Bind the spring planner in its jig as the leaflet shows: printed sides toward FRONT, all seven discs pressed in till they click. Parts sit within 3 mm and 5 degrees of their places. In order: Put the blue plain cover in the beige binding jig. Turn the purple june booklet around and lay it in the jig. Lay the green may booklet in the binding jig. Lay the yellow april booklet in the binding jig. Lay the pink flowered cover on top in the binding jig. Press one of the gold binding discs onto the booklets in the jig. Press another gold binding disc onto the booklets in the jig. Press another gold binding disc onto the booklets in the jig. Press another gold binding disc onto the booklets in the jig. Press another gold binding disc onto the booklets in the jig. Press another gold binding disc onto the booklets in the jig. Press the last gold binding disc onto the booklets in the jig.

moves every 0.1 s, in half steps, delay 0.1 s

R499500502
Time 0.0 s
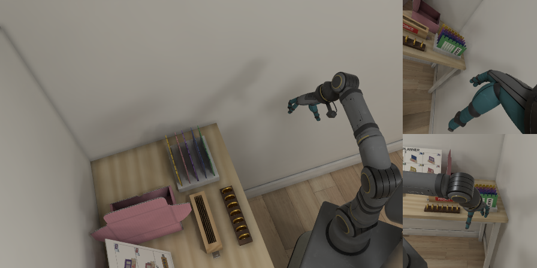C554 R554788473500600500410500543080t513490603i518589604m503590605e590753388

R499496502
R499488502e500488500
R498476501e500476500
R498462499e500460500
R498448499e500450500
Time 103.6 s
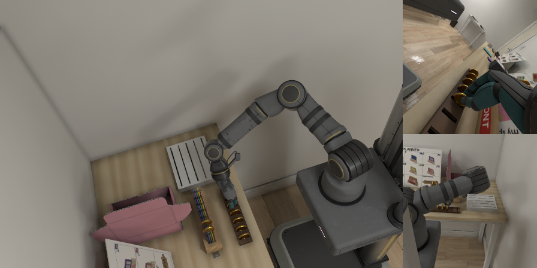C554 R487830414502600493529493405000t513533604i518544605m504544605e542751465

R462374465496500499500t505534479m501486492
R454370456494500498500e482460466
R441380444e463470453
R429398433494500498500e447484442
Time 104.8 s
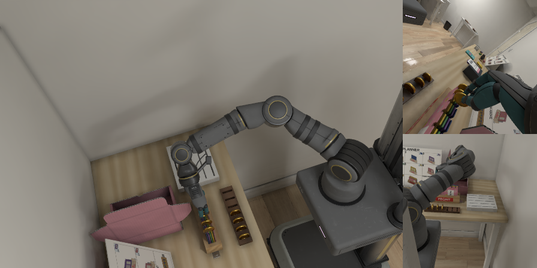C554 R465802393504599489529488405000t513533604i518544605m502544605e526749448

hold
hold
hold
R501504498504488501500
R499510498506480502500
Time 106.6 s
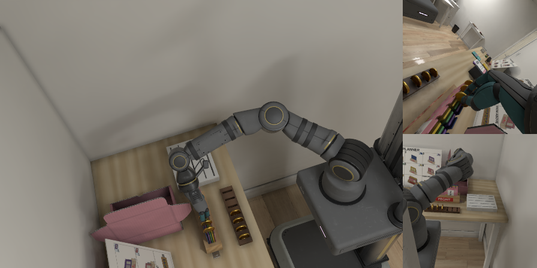C554 R465808393503600491538491408000t513533604i518544605m502543604e523752445

R498484499
R500484500
hold
hold
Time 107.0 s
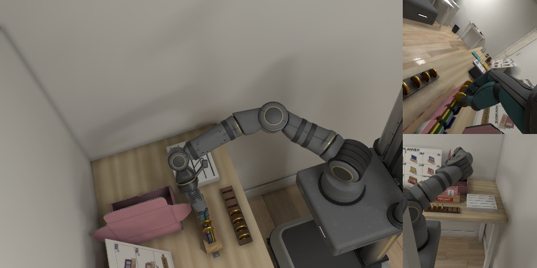C554 R465806393503600492538492408000t514533604i518544605m502543605e524751445

hold
hold
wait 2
R500504500
R500510500t503527486i498483491m502491495
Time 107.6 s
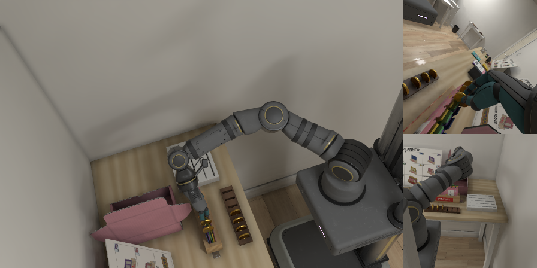C554 R465806393503600492538492408000t514533604i518544605m502543605e524751445

R500512500t501510497i499494498m501497499
R500510500t500499500i500501500m500501500
Rt500499500i500501500
Rt500499499i500502499m499502499
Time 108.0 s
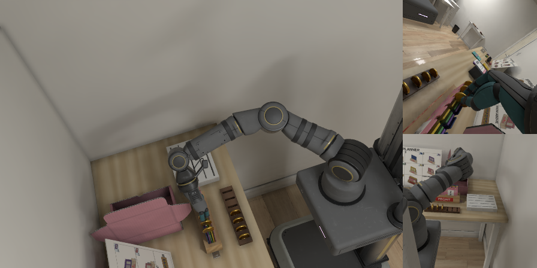C554 R465807393503600492538492408002t514531604i518546605m502544605e523752445

Rt500498500i500502500m499503500
R502498501i500502500
R504482501t500495500i500505500m500510500
R512468503500502500500t500496500i500505500m500511500
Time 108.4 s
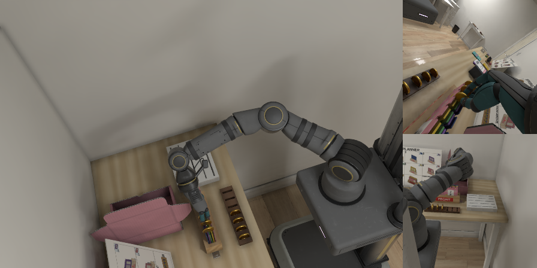C554 R465807393503600492538491408005t513529604i518548605m502546604e523752445

R538470519502508501500m502509500
R569486537502514501500m502502501e566446562
R590516550502516501500t499500501m501499501
R595544553502514501500m500498501
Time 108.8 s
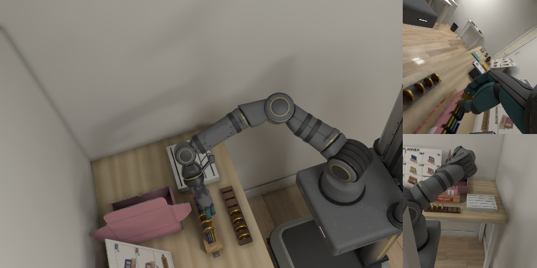C554 R473804397502600493533493406016t513525604i518553605m503555605e532745453

R588570549
R577586544501506498500
R561590535
R546586527
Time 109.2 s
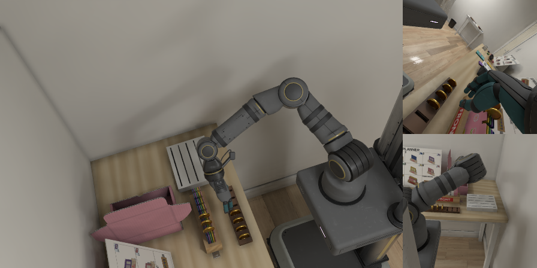C554 R485814404502600494529493405015t512526605i518553605m503554606e540744460

R531570517
R516552509
R507532504
hold
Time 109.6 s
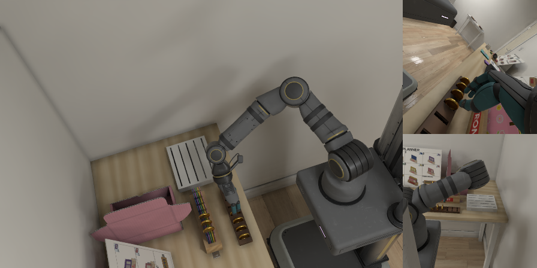C554 R490826407502600493529493404015t512526605i518553605m503554606e542748465

R500506500
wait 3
R500500500
hold
hold
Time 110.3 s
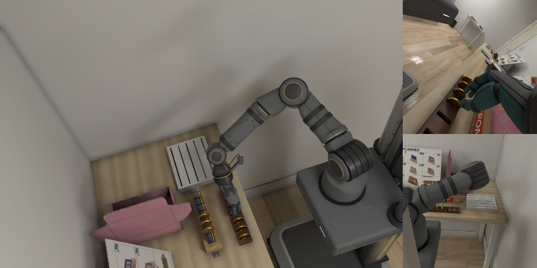C554 R490827407502600493529493404015t512526605i518553605m503554606e542749465

R498516499
R499530498
R499540498
R501538498t500504500i500499501m500496500
R500528500t500506500i500496501m500494500
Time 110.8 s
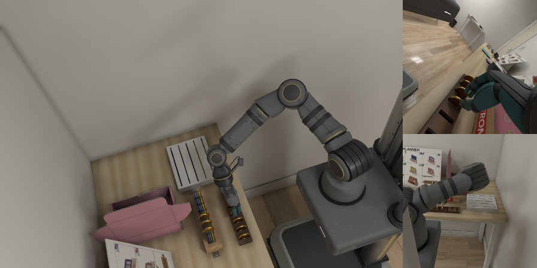C554 R490830407502600493529493404015t512526605i518553605m503554606e541751465

R500516500t500506499i500495500m500494499
Rt500506499i500493499m500494499
Rt500505500i500493500m500494500
Rt500499500m501500500
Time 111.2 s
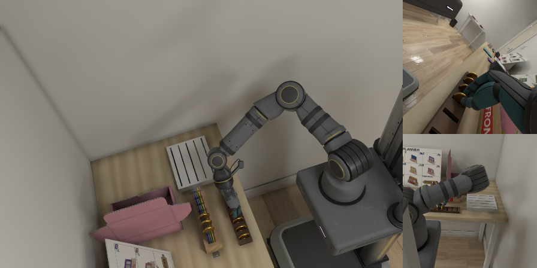C554 R490834407502600493529493404003t513532604i518548605m503547605e540753465

Rt501507497i499495497m501498498
Rt503523489i498487492m501494496
R498498499t505535480i498480488m500489494
R496478499t506535478i499478487m500488494e502484494
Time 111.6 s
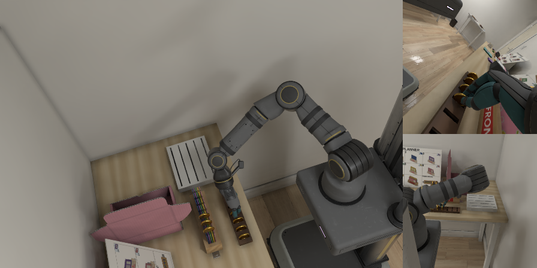C554 R490834407502600493529493404000t512533604i517545605m504546605e540753465

R492454498i500477487
R483420495498500499500
R469396492496500499500
R458378488t505533479m504488493
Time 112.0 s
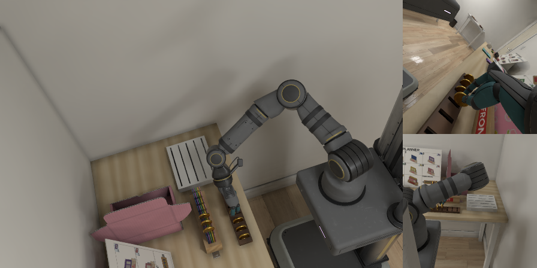C554 R489828406502600493529493404000t513535603i517546605m501545605e541749464

R447374483494500498500
R431382479
R418398473494500498500
R407428470
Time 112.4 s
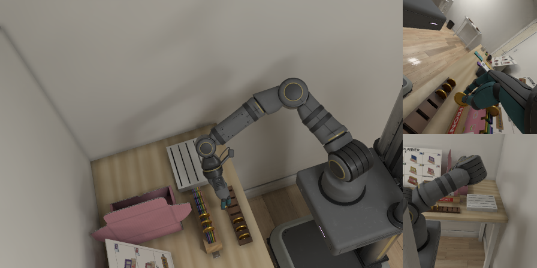C554 R480807404503600491528490405000t513535603i517546605m501545604e537744459

R407458470
R423490477
R448510484
R471514492
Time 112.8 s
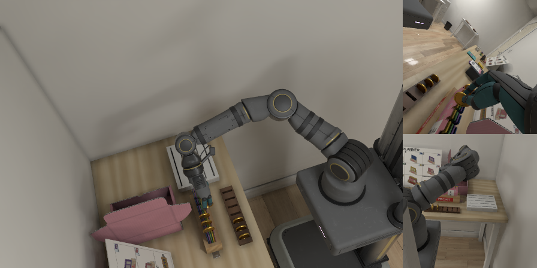C554 R466801400504599489529489405000t513535603i517546605m501545604e528749450

hold
R494504498
R498502499
hold
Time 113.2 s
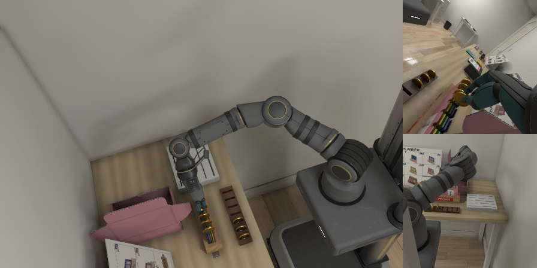C554 R464802399503599489528489405000t513535603i517546605m501545604e526750449

Rt504533480i498476486
hold
hold
R498504501498486499500
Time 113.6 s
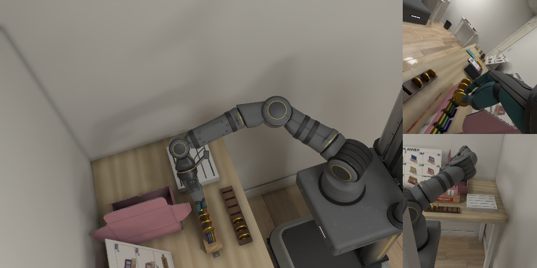C554 R463802399503599489528489405000t513534603i518546605m501545604e526750449

R498508501498474499500
R496512501498474499500
R498516499
R498516499500492500500
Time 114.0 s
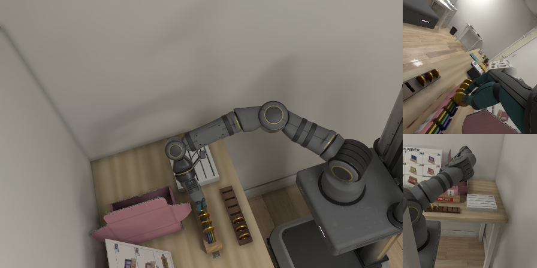C554 R463804399504599489538488409000t513534604i518546605m501545604e524753446

R500520500
R500520500
R500522500
R500526500e498504499
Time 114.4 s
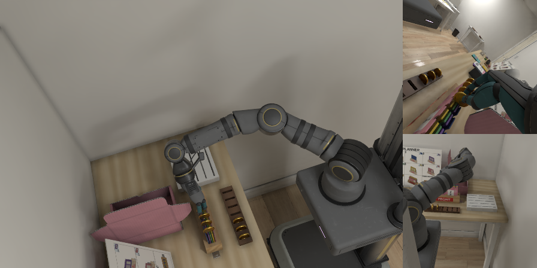C554 R463807399505599489540488409000t513534604i518546605m501545604e523755445

R500526500
R500524500t503533480m503488493
R498522499
R498510499t505533478i498477486m502489494
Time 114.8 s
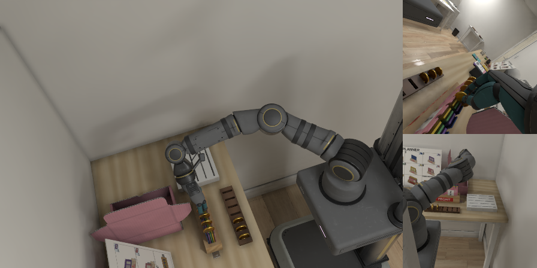C554 R463808399504599488540488409000t513535603i518546605m504545604e523755445

R500498500
R500490500
R501484498
R501484498
